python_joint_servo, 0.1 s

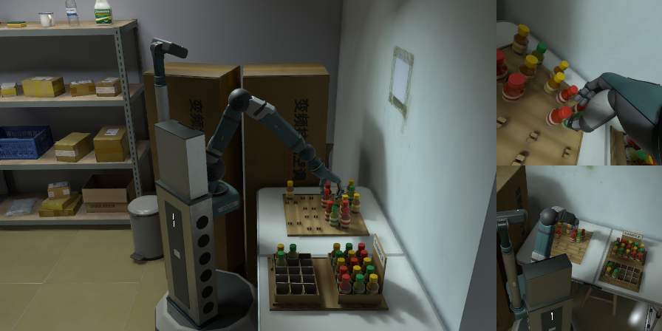R joints 48 17 118 8 -1, 422 -378 134, -1 0 -100, 68 -74 0, 38, tips 15 20 124, 21 73 125, 4 73 125. Torso joints 468. Base. Camera -965 -1462 1063, 59 70 -41, 76 -65 -2
arm.servo_j([0.835, 0.289, 2.063, 0.145, -0.011])
arm.gripper.move(0.038)
arm.move_thumb(0.015, 0.020, 0.124)
arm.move_index(0.021, 0.073, 0.125)
arm.move_middle(0.004, 0.073, 0.125)
torso.move(0.468)
base.move(0.000, 0.000, 0.000)

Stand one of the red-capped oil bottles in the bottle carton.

arm.servo_j([0.827, 0.312, 2.069, 0.113, -0.002])
arm.move_index(0.021, 0.073, 0.126)
